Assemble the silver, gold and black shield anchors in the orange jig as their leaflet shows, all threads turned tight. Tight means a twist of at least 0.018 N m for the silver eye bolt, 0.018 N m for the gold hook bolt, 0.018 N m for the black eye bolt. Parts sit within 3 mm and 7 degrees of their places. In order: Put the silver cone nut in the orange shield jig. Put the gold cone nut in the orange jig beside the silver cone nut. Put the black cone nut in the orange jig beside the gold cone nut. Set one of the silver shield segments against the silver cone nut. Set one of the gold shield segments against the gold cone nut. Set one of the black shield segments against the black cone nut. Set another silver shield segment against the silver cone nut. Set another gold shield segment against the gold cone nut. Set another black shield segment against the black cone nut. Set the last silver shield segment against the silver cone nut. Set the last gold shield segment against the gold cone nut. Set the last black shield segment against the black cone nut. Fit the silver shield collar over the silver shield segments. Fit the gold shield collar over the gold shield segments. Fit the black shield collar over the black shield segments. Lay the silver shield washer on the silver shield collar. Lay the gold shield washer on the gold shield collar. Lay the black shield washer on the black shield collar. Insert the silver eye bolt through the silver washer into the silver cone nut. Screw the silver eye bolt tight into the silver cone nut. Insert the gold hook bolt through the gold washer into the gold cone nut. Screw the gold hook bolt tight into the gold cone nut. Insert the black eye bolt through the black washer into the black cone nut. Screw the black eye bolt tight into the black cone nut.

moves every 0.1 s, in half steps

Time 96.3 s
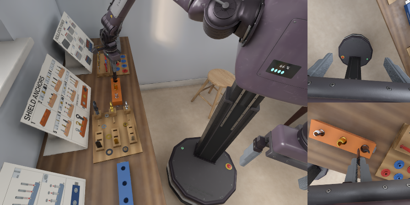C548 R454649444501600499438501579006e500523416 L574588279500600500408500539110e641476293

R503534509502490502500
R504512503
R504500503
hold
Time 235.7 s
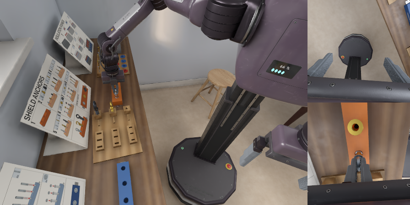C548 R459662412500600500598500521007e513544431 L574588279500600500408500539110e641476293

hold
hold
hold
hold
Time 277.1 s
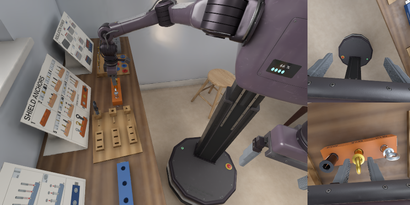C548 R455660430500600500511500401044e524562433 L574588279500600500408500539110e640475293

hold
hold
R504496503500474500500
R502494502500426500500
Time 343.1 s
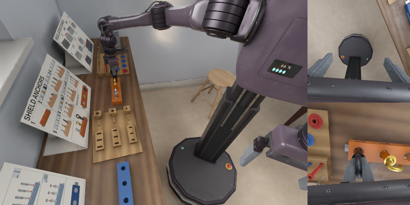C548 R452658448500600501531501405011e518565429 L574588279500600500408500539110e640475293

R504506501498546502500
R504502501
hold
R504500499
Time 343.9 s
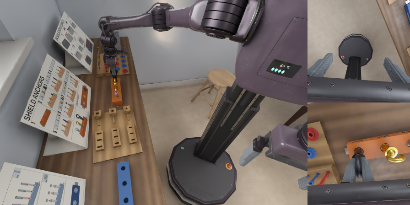C548 R452658448500600500511500401011e519566429 L574588279500600500408500539110e640475293

R504500499500500500540
R504500499500500500540
R504500501498500500540
R504500501498502500536
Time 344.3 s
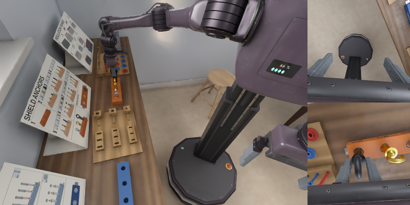C548 R452658448500600500511500401038e519566429 L574588279500600500408500539110e640475293

hold
hold
hold
hold
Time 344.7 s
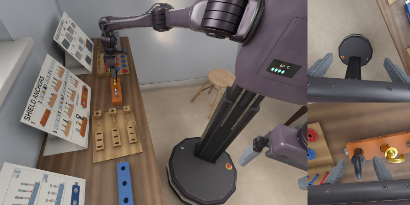C548 R452658448500600500511500401060e519566429 L574588279500600500408500539110e640475293

R502496500500490500500
R502496500500450500500
R502494500500406502500
R502494500502386502500
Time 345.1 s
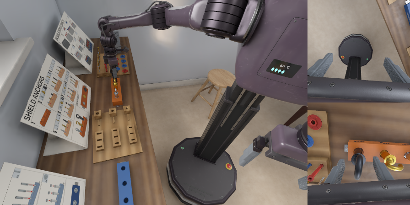C548 R452658448500600499546500411060e519564430 L574588279500600500408500539110e640475293

R504496501502382500500
R504498501500382500500
R502498500500382500500
R502498500500382500500
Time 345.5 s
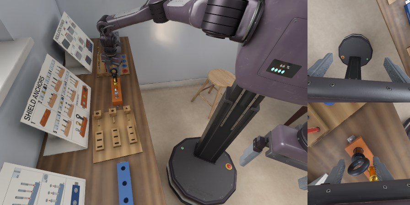C548 R452658448500600500595500470060e517556431 L574588279500600500408500539110e640475293

R504498501500382500500
R504498501500382500500
R502496500500382502500e485470496
R502496502500384502500
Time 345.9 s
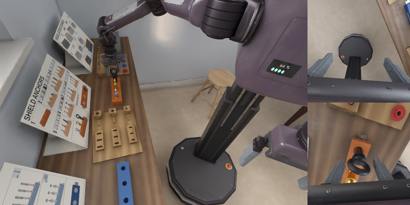C548 R452658448500600500576500565060e514549431 L574588279500600500408500539110e640475293

R502498500500382500500
R504498501500382500500e480472487
R502498500500390500500
R504498501500432502500
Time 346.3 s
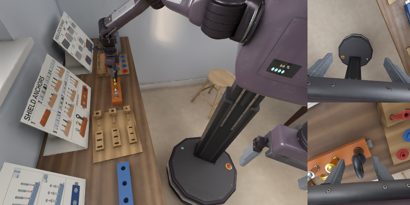C548 R452658448500600500499500600060e510542428 L574588279500600500408500539110e640475292

hold
R504498501500498500500
hold
hold
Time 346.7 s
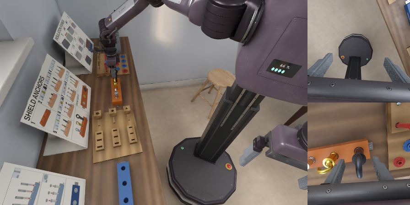C548 R452658448500600500489500599060e509541428 L574588279500600500408500539110e640475293

R502498500500500500460
R502498500500500500460
R504498501500500502460
hold
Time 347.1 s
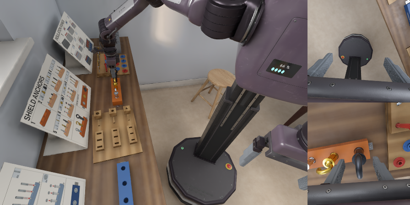C548 R452658448500600500489500599060e509541428 L574588279500600500408500539110e640475292

hold
R502498502500500500460
R502498502500500500467
hold
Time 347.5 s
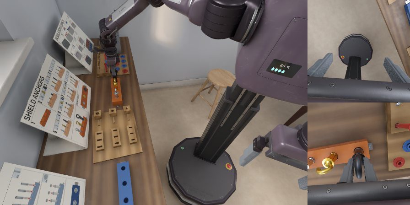C548 R452658448500600500489500599020e509541428 L574588279500600500408500539110e640475292

hold
hold
R504498499500506500500
R504504499500534500500
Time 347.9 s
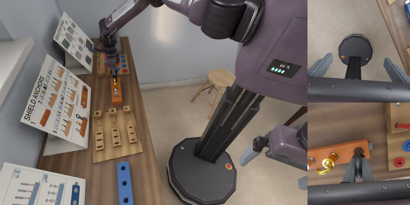C548 R452658448500600500490500600011e509541428 L574588279500600500408500539110e640475292

R504510501500562500500
R504510501498574500500
R504512501498578500500
R504512499498578500500e513536506
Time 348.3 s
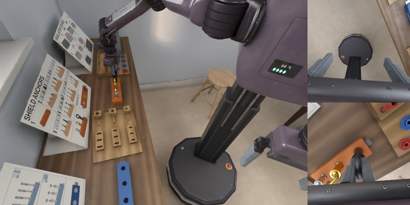C548 R452658448499600500540500592012e511545429 L574588278500600500408500539110e640475292

R504512499498578500500e509538506
R504512499498578500500e510534502
R504510499498580500500e508532501
R506510499498580500500
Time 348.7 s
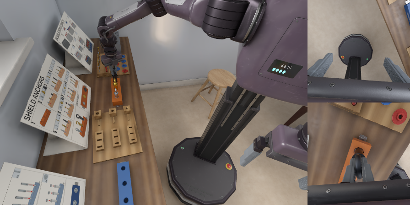C548 R452658448500600500580500561012e514551430 L574588279500600500408500539110e640476293

R504510499498574500500
R504506499498546500500
R504502499
hold
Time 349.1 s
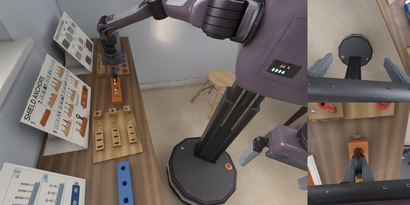C548 R452658448500600500597500523011e515553431 L574588279500600500408500539110e640476293

hold
hold
R504502499498502500519
hold
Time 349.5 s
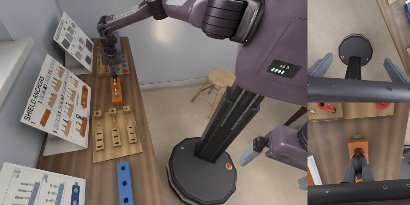C548 R452658448500600500598500522011e515553431 L574588279500600500408500539110e640476293

R504502499500500500500
hold
hold
hold
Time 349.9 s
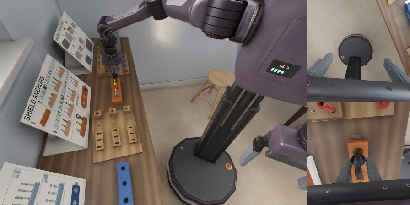C548 R452659448500600500597500522030e516554431 L574588279500600500408500539110e641476293

R504496499
R504492499
R504482501
R502468502
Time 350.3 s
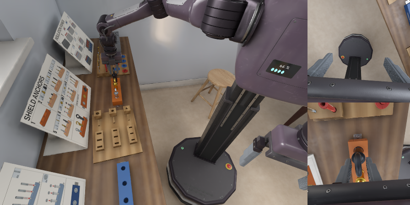C548 R452656448500600500597500522030e516553432 L574588279500600500408500539110e641476293

R504454501
R506440499
R517436495498500500540
R532442487498500500540e531456521
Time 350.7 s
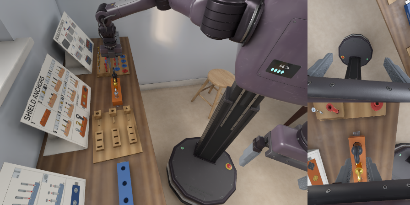C548 R453645447500600500597500522030e520546435 L574588279500600500408500539110e641476293

R548450477500500500540e543442523
R559460471500500500540e547440520
R557476471500500500540e539448512
R542492478498500500540e525464506
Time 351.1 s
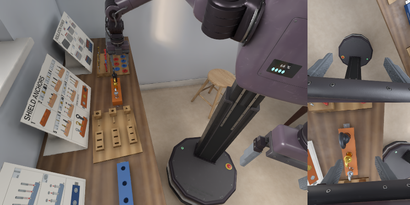C548 R464636442500600501597500522069e531533440 L574588279500600500408500539110e640475293

R526502488498500500540e506478499
R511504496498500500540
R504502499
R504500501500500500500
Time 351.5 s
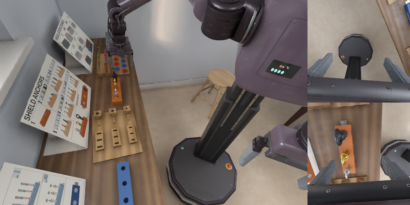C548 R467637440500600500597500522098e532530440 L574588279500600500408500539110e640476293

hold
hold
hold
hold
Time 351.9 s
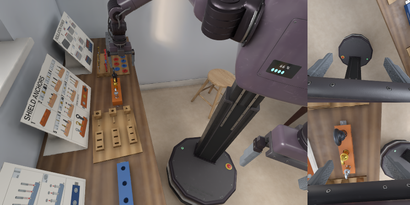C548 R467637440500600500598500522110e532530440 L574588279500600500408500539110e641476293

hold
hold
hold
hold
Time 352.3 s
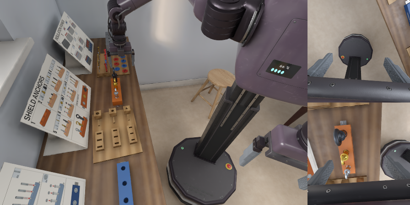C548 R467637440500600500597500522110e532530440 L574588279500600500408500539110e641476293

hold
hold
hold
hold
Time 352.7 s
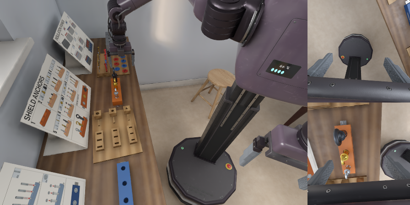C548 R467637440500600500597500522110e532530440 L574588279500600500408500539110e641476293

done
